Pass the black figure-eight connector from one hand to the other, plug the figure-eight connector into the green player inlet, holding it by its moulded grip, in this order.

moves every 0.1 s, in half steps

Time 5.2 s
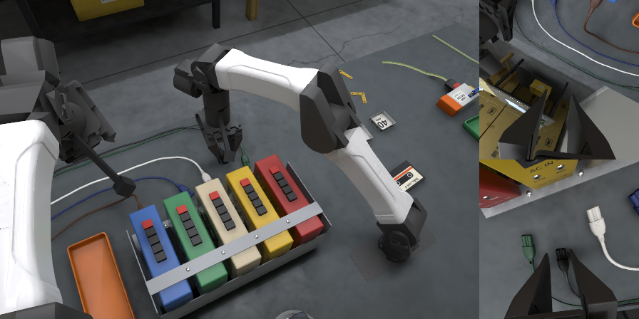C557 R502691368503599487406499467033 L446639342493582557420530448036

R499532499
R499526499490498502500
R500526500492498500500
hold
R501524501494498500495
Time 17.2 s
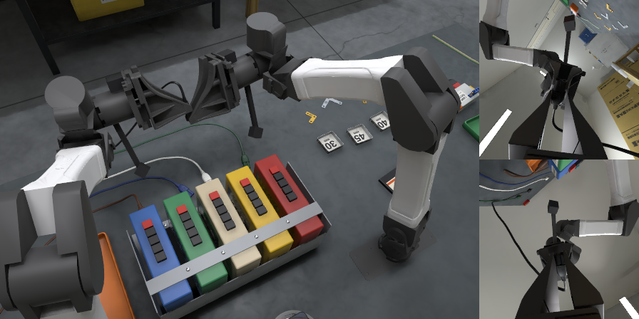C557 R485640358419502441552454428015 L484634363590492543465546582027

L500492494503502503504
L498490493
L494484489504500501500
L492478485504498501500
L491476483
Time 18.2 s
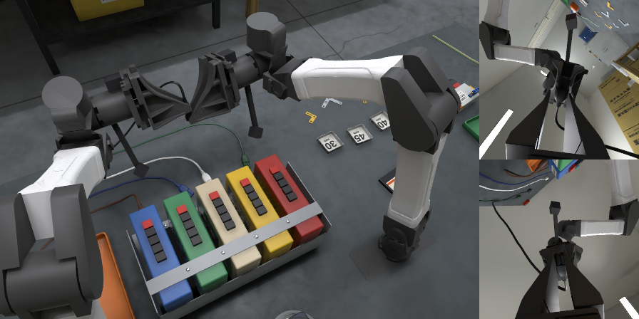C557 R485640358419502441552454428015 L483633362590492544464545582027

L494486489
hold
hold
L494486489504498501473
L497490494
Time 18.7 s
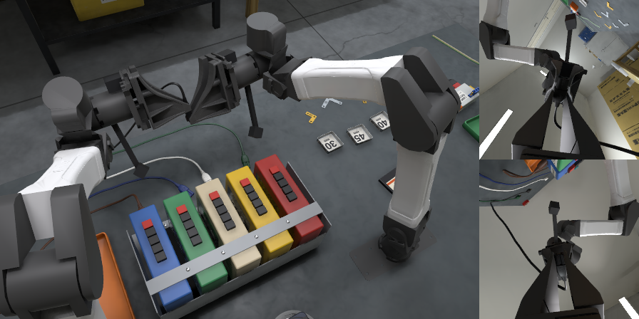C557 R485640358420502441552454428015 L483633363589492544464545582018

L500492497503500500500
L501492499
hold
hold
hold
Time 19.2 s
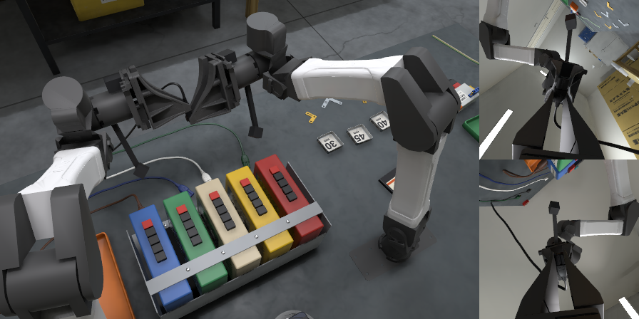C557 R485640358420502441552454428015 L483633363589492544464545582017

L499492499
hold
hold
hold
hold
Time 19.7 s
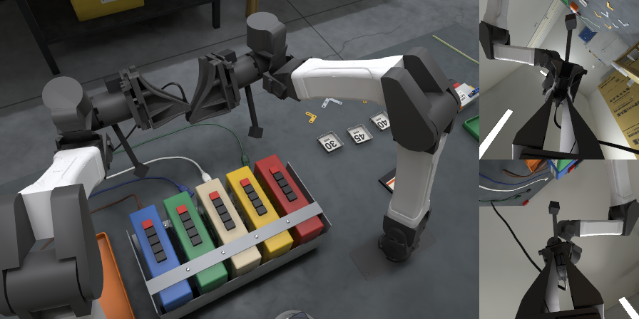C557 R485640358420502441552454428015 L483633363589492544464545582017

hold
R500492503501502501521
R501490501501500501500
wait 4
R516488512501506501500
R533486526501514501500 L500490500
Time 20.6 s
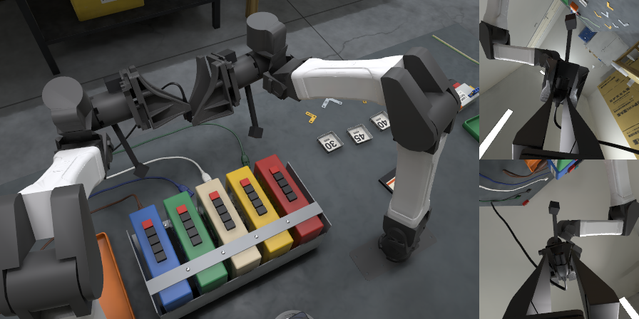C557 R485640358420502441552454428036 L483633363589492544464545582017

R554486548500526497500 L500482508503494500500
R570484566497538494500 L498474520501490501500
R558470570493544490500 L497468533496482499500
R538462565488548486500 L494464544487472499500
R515462555485550481500 L495466550480466501500
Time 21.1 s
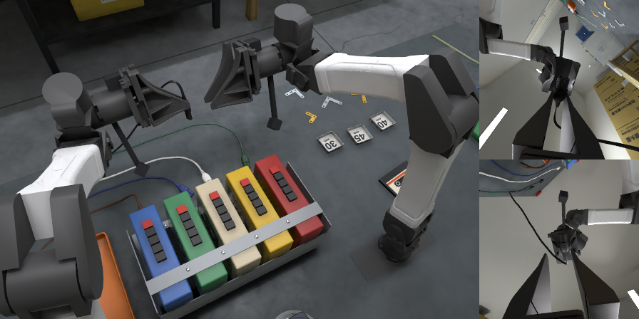C557 R494637368411503455538452421036 L483633365588493548461548578017

R506470546479550475500 L495478550472462504500
R503478544478552471500 L494492544468460508500
R502482545478552468500 L491510536462460511500
R503480541479552467500 L488526522458462516500
R504482534480552465500 L485536510455464521500
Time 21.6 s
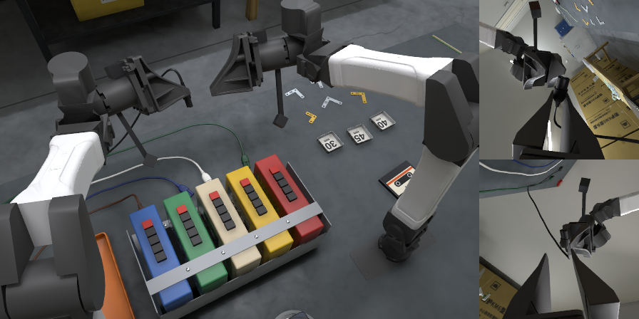C557 R495636374403513478510440421036 L482634372577506564447561559017

R509486528482550464500 L483540495454468526500
R515490525483550462500 L482540484454472528500
R522496520485550461500 L483540471453476530500
R529500516486548459500 L483544460452478531500
R540502513487548458500 L483548448450482533500
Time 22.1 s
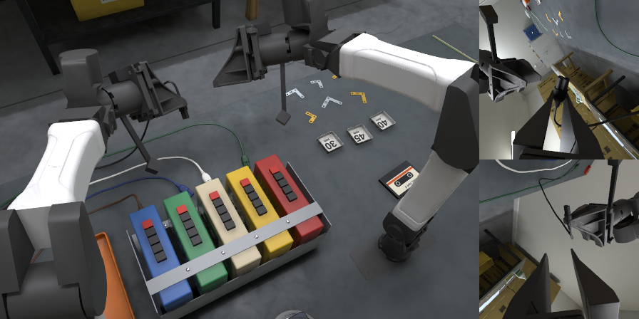C557 R496636379405531500478434428036 L479644372565533569432566532017

R547502511489548457500 L484554438449484534500
R557502507490548455500 L481554433447486533500
R564502502490546455500 L481552430447488533500
R572502496493546455500 L479552429445488533500
R580502493494544454500 L479556429445490533500
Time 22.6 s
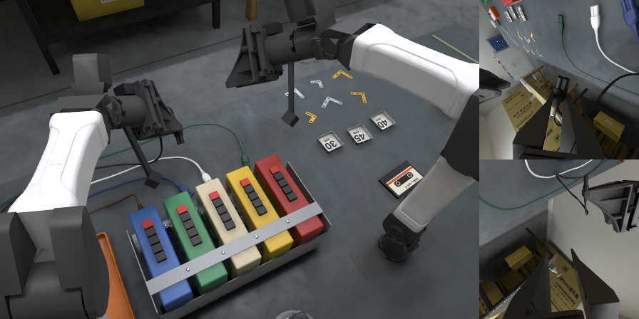C557 R504639381417553519447439441036 L476655363552562559421561506017

R589500490497544451500 L481560430443488532500
R596498488498542449500 L481566433440486532500
R601494485500540450500 L481574436437482529500
R604492482501538452500 L480576440437478529500
R594490481501532458500 L480572446437472529500
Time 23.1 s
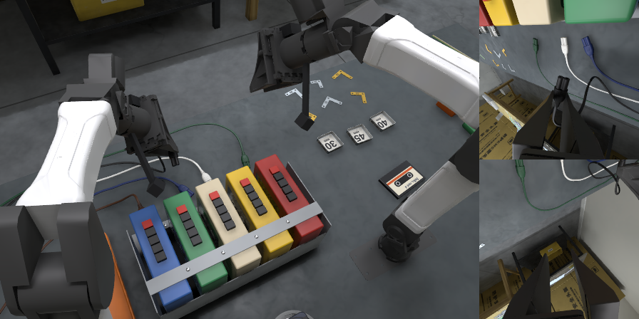C557 R517641380440573533422456455036 L474663354538583542413547485017

R577488482502524466500 L480566448440468529500
R553488487502518477500 L480556454446468532500
L481548455450472533500
R521484492 L483538460459476530500
L486528468467482524500
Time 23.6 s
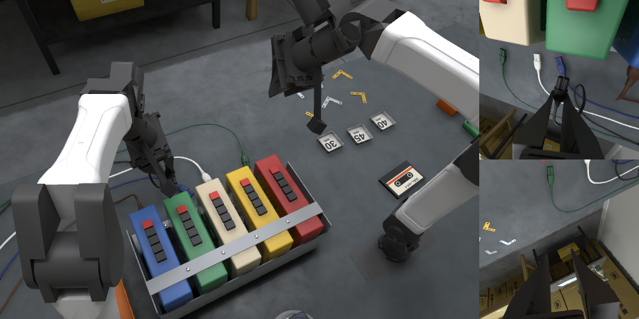C557 R526642378454581537413468463036 L472672347520596521411526463017

L488518475477486519500
hold
L494508492
hold
hold
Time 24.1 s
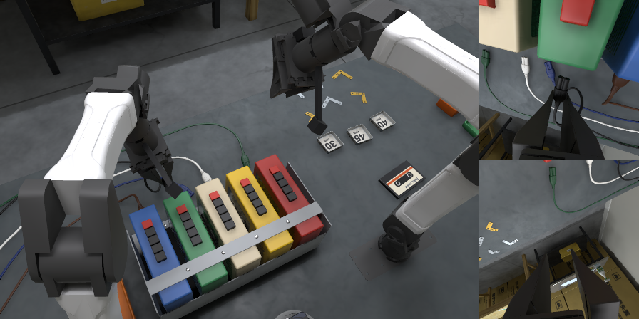C557 R527642378455582537412468464036 L470674344513598514412518456017

L503498500500496500500
L507492498506496497500
L515496492505496494500
L522502485504496493500
L528500479
L531494482507496493500
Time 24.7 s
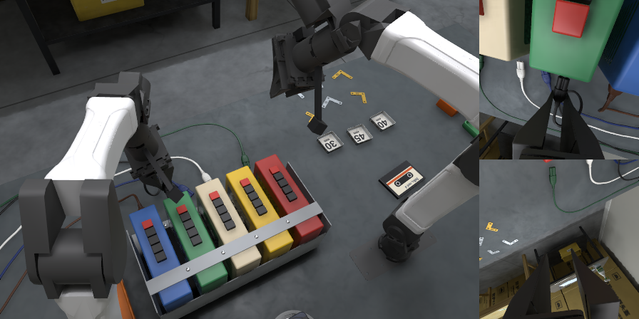C557 R527642378455582537412468464036 L471677341513598511413517455017

L531486488
L527482495
L521482501
hold
L516484504510498495500
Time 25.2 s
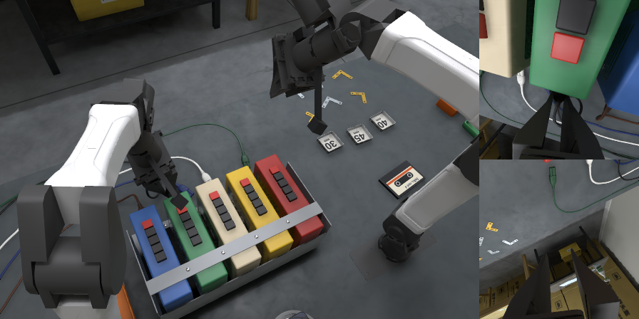C557 R527642378455581537412468464036 L473677338514598512413518454017

hold
hold
hold
L513482495507502498500
L512480487506504500500
L512480484
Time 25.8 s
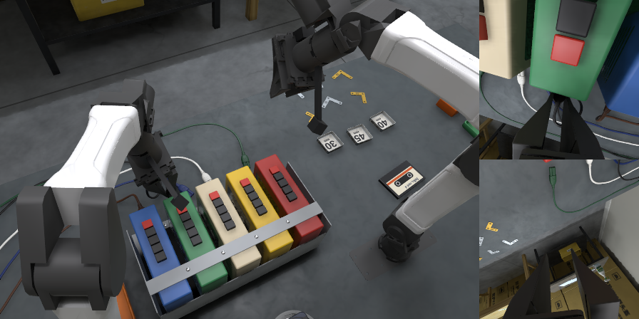C557 R527642378455581537412468464036 L473677338514598512413518454017

L514482483503504500500
L517484470496504496500
L524488448486506495500
L532488428476506491500
L537486411470506488500
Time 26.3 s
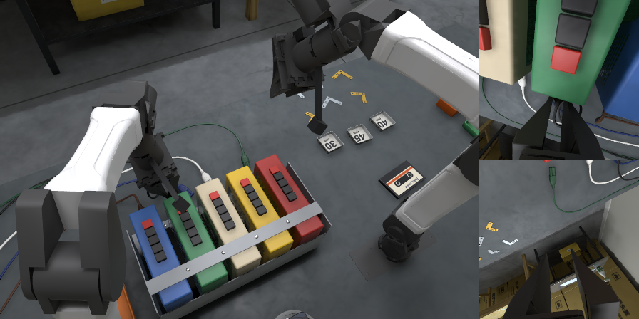C557 R527642378455581537412468464036 L474676337514598512413518455017

L534484417471506490500
hold
hold
L550478388457504482500
L567470355442504474500
L580460320428504468500
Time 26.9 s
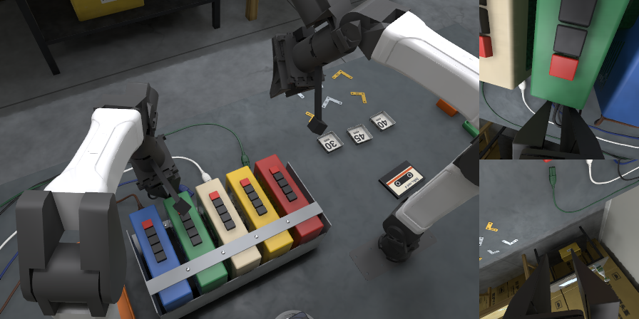C557 R527642378455581537412468463036 L475676334515598510412517455017

L591448295417502463500
L614438278405500452500
L638426267398500443500
L653418266394498434500
L668410268391496426500
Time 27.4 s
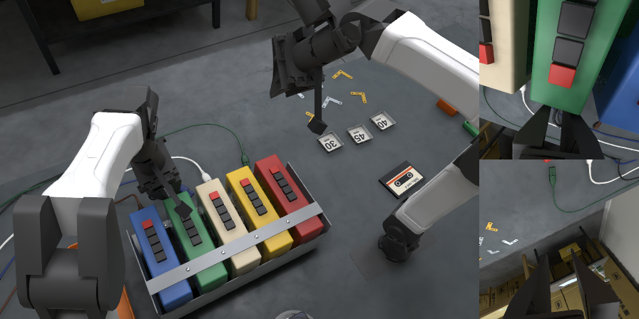C557 R526642378455581537412468463036 L476676333516598510413519455017

L683402266387496419500
L696398264385494412500
L699396264384494411500
hold
hold
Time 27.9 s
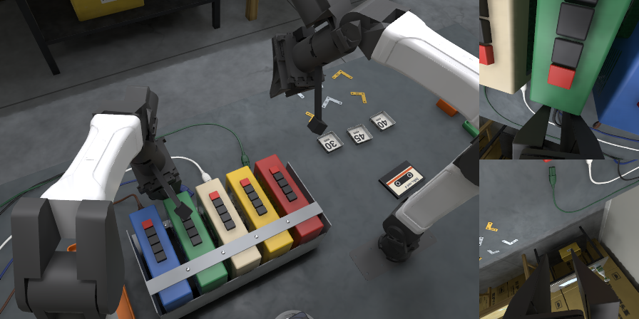C557 R526642378455581537412468463036 L477676332517598510413520455017

L663410272387496427500
L631424280390498441500
L599438286394498456500
L572450297398500468500
L562460314410500473500
L554466334419502476500
L545474356429502480500
L537480376440502482500
L530484397450500486500
L523488420463500490500
L515492443473500494500
L507496466483498498500
L500496489493498499500
L493496510503496503500
L483494533512494505500
L478492553520494508500
L475490562523494511500
L474488569527494512500
L474488569
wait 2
L487490537516496507517
L496492510504500501500
L500492500501500499500
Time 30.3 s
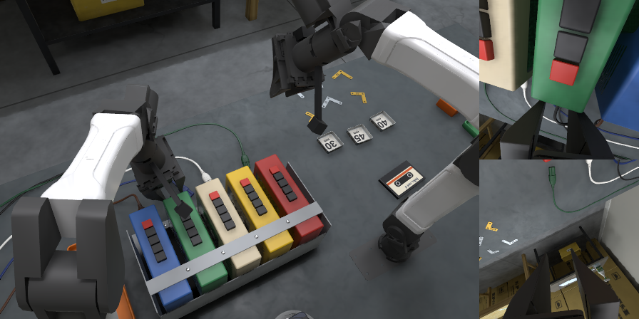C557 R526642378455581537412468463036 L474676336514598515413519454034

hold
L500494492
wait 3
L487480499500500503500
L475462504502502507500
L458422513512500511500
L441384525526498516500
L430368531538494521500
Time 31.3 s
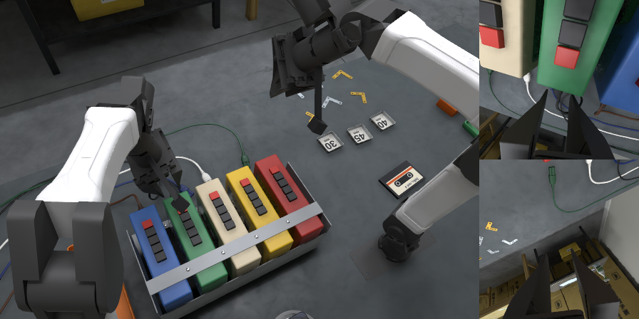C557 R526642378455581537412468463036 L472671338513598518413520454034

L429362529546492524500
L436376528546492524500
L447402524540494521500
L458436521
L468460519
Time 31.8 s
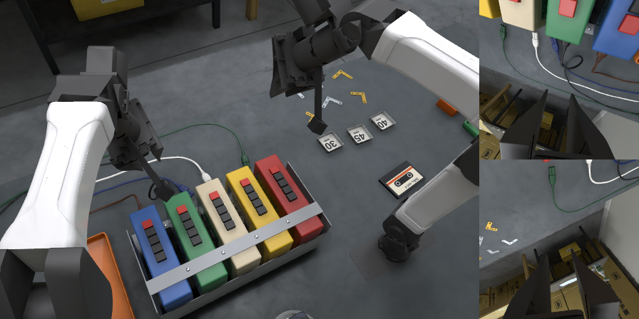C557 R526642378455581537412468463036 L464654342504592538413522455034

hold
hold
hold
hold
hold
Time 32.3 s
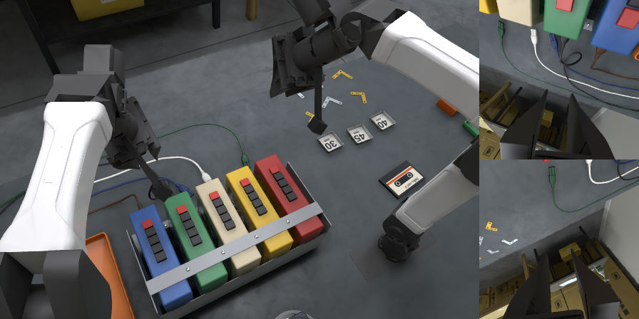C557 R526642378455581537413468463036 L463653342502592539413521455034

hold
hold
hold
hold
hold
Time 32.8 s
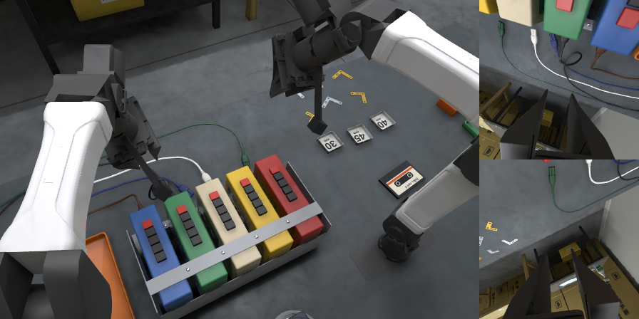C557 R526642378455581537413468463036 L463653342502592539413521455034

done
